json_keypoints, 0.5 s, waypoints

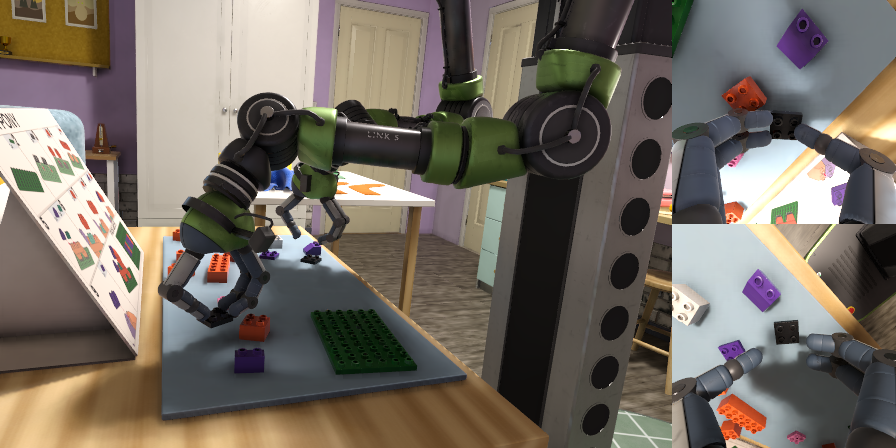R 346 -192 50, 1 0 -100, -73 68 -1, 42, tips 0 -30 130, 12 29 130, -12 29 130. L 556 112 37, 0 0 -100, 88 47 0, 21, tips 0 19 129, 12 -19 130, -12 -19 130. Base. Camera 617 661 278, -35 -91 -21, -94 34 7
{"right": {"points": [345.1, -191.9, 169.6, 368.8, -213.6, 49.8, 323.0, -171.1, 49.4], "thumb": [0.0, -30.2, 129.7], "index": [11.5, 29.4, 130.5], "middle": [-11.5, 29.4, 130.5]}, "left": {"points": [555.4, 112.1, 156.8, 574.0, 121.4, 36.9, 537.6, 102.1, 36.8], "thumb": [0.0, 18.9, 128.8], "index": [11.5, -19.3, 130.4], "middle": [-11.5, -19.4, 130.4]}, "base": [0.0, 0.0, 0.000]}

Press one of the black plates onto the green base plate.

{"right": {"points": [344.9, -192.0, 169.7, 368.6, -213.6, 50.0, 322.8, -171.2, 49.5], "thumb": [0.0, -30.4, 129.8], "index": [11.5, 29.8, 130.7], "middle": [-11.5, 29.8, 130.7]}, "left": {"points": [430.9, 117.9, 163.5, 444.4, 118.4, 43.5, 418.2, 116.6, 43.4], "thumb": [0.0, 13.8, 126.4], "index": [11.5, -15.5, 128.5], "middle": [-11.5, -15.5, 128.5]}, "base": [-0.1, -0.1, 0.000]}
